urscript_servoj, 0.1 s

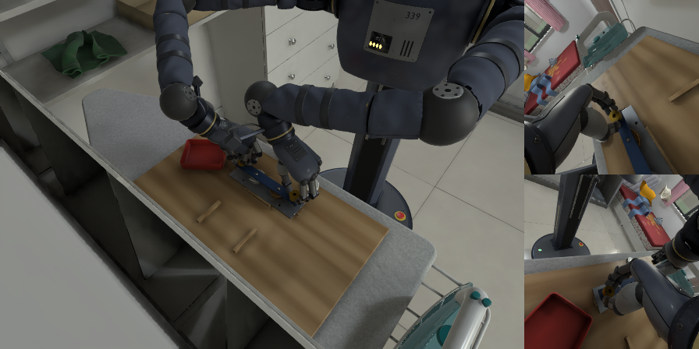R joints 95 54 -109 97 130 -73 -93, 444 -219 937, 0 0 -100, -55 84 0, 18, tips 14 30 124, 24 63 125, 6 63 125, -10 43 56, -22 42 51. L joints 88 -10 -100 76 78 -115 161, 471 -57 937, 1 0 -100, -23 -97 0, 18, tips 14 -30 124, 24 -64 125, 6 -62 124, -10 -43 56, -22 -42 51. Torso joints 703. Base. Camera 859 129 1536, -52 -36 -78, -52 85 -5
servoj([1.6527, 0.9476, -1.9037, 1.6849, 2.2628, -1.2681, -1.6170]) # right
rq_move(207) # right
set_thumb([0.014, 0.030, 0.124]) # right
set_index([0.024, 0.063, 0.125]) # right
set_middle([0.006, 0.063, 0.125]) # right
set_ring([-0.010, 0.043, 0.056]) # right
set_little([-0.022, 0.042, 0.051]) # right
servoj([1.5274, -0.1733, -1.7505, 1.3276, 1.3656, -2.0051, 2.8139]) # left
rq_move(208) # left
set_thumb([0.014, -0.030, 0.124]) # left
set_index([0.024, -0.064, 0.125]) # left
set_middle([0.006, -0.062, 0.124]) # left
set_ring([-0.010, -0.043, 0.056]) # left
set_little([-0.022, -0.042, 0.051]) # left
set_torso([0.703])
set_base([0.000, 0.000, 0.0000])

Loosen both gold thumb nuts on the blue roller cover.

servoj([1.6465, 0.8839, -1.8941, 1.6298, 2.2629, -1.3860, -1.7668]) # right
rq_move(246) # right
set_thumb([0.015, 0.038, 0.122]) # right
set_index([0.024, 0.058, 0.124]) # right
set_middle([0.006, 0.060, 0.124]) # right
servoj([1.5422, -0.2126, -1.7679, 1.2012, 1.4991, -2.0207, 2.9479]) # left
rq_move(247) # left
set_thumb([0.019, -0.044, 0.120]) # left
set_index([0.022, -0.056, 0.123]) # left
set_middle([0.006, -0.058, 0.123]) # left
set_little([-0.021, -0.042, 0.051]) # left
set_torso([0.702])
set_base([0.000, 0.000, -0.0002])
